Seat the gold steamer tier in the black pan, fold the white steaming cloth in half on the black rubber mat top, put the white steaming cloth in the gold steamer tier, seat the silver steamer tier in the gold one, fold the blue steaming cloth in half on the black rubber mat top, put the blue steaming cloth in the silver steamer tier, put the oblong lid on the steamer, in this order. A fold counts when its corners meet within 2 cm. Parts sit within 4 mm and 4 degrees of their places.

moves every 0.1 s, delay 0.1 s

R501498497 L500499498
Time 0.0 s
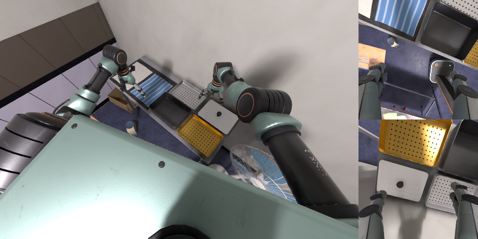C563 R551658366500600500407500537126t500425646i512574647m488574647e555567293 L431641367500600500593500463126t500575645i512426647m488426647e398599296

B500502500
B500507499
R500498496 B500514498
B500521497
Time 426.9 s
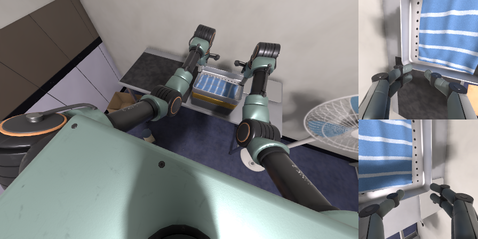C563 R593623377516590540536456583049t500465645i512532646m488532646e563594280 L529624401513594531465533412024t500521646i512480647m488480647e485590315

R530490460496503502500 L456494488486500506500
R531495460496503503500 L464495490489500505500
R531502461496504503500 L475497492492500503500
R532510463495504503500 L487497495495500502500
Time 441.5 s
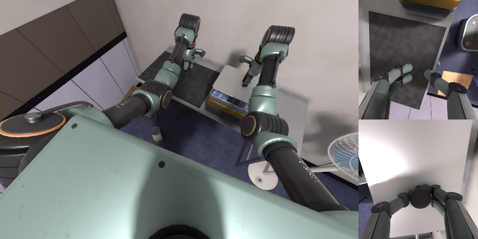C564 R586618363506599509552490585012t500485643i512514645m488514645e564587283 L512623396505599513463513408024t500521646i512480647m488480647e477589318

hold
hold
hold
hold
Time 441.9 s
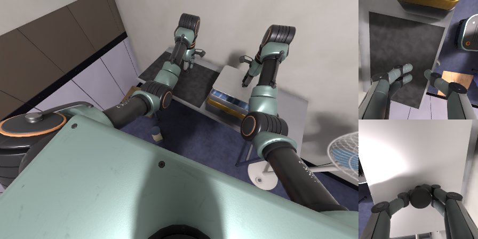C563 R586617363505599509551490585012t500485643i512514645m488514645e565586285 L512622396505599513463514408024t500521646i512480647m488480647e478589320

R500500498
R499507496497500500500
R498515496495500499500
R499516497496500499500
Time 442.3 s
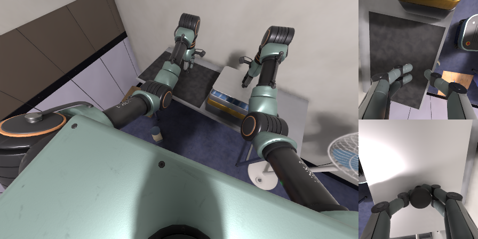C563 R586620362505600506551492585012t500485643i512514645m488514645e565586285 L512622396505599513463514408024t500521646i512480647m488480647e478589319

R499513498
R500508500
R499505500
R499501501
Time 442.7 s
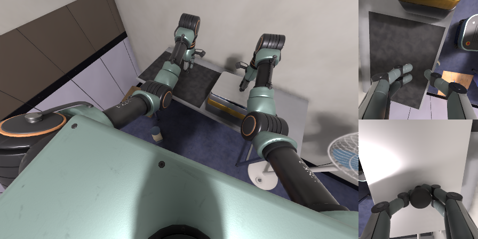C563 R586626362506600503551494586012t500485643i512514645m488514645e564586284 L512622396505599513463514408024t500521646i512480647m488480647e478589319

R498499502501500500500
R499499501502500500500
R499501498502500500500
R500502497502500500500t500519491i500481491
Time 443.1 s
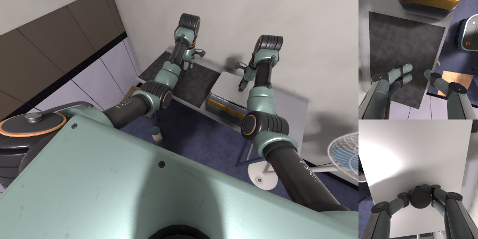C563 R585627363506600504552493585012t500485643i512514645m488514645e564587284 L512622396505599513463514408024t500521646i512480647m488480647e478589319

R500502496503500500500
R500501496503500500500
R500501496
R500499498501499500500
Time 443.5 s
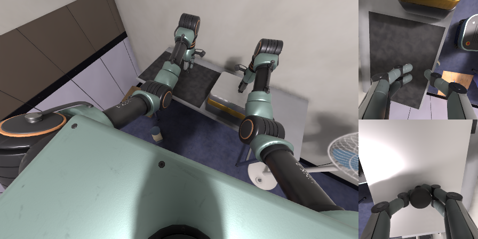C563 R585628363506599508552490585012t500485643i512514645m488514645e564590282 L512622396505599513463514408024t500521646i512480647m488480647e478589319

hold
R499498498
hold
R499499498t500515494i500485494m500485493
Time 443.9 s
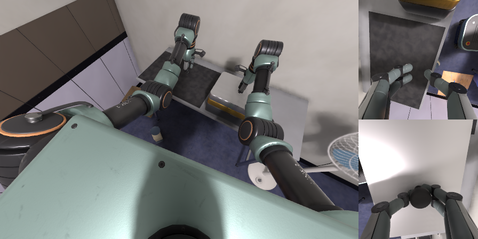C563 R586629363506599509551490585012t500485643i512514645m488514645e563591282 L512622396505599513463514408024t500521646i512480647m488480647e478589319

Rt500505498i500495498m500495498
Rt500499500i500501500m500501500
Rt500498500i500502500m500502500
Rt500497500i500503500m500503500
Rt500496500i500503500m500504500
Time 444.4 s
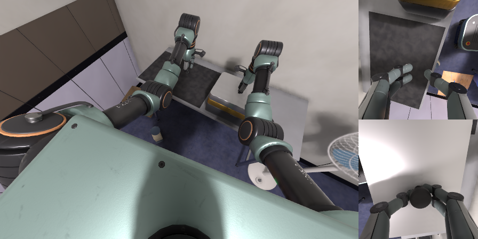C563 R585629363506599508551490585018t500483644i512517645m488517646e563591282 L512622396505599513463514408024t500521646i512480647m488480647e478589319

Rt500485501i500514500m500514500
Rt500487502i500517501m500517501
Ri500513501m500513501
Rt500495501i500506501m500505501
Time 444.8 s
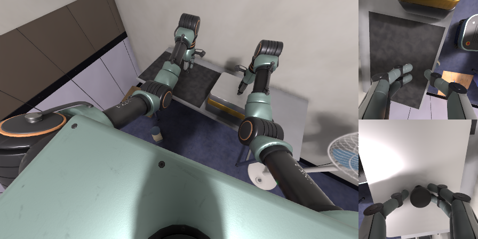C563 R586629363506599509551490585045t500470645i512531646m488532646e564590282 L512622396505599513463514408024t500521646i512480647m488480647e478589320

R500499499i500501500
R500495499i500499500m500499500
R500489498i500499500
R501480497501500500500
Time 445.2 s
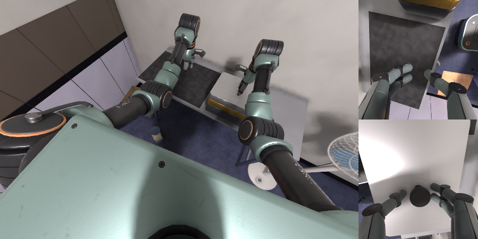C563 R586627363506599509551490585048t500468645i512532646m488532647e564590283 L512622396505599513463514408024t500521646i512480647m488480647e478589319

R504473495503498499500
R510469492506496497500
R514468488509494496500
R517468485510492495500
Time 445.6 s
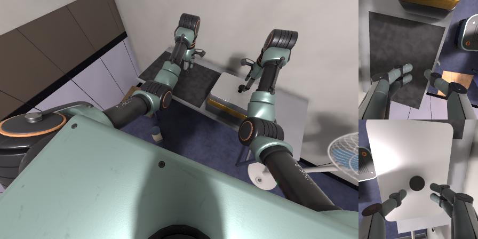C563 R590614360509598518546480587047t500467645i512532646m488532647e564592281 L512622396505599513463514408024t500521646i512480647m488480647e478589319

R518470485510492495500
R515478488508494496500
R509486492506496497500
R504493496
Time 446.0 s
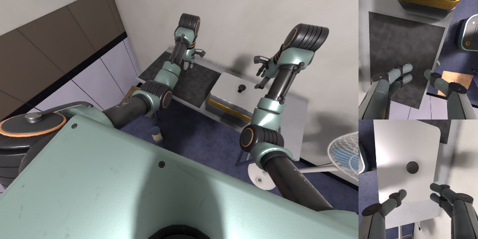C563 R596604356512594531536466587047t500467645i512532646m488532647e567597277 L512622396505599513463514408024t500521646i512480647m488480647e478589320

hold
hold
hold
hold
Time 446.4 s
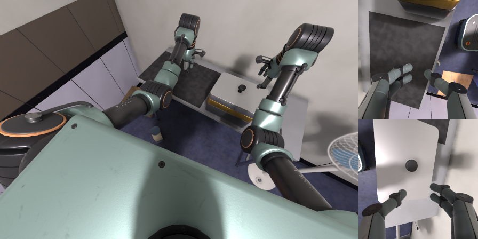C563 R596604355513594532535466587047t500467645i512532646m488532647e567597277 L512622396505599513463514408024t500521646i512480647m488480647e478589320

hold
hold
hold
hold
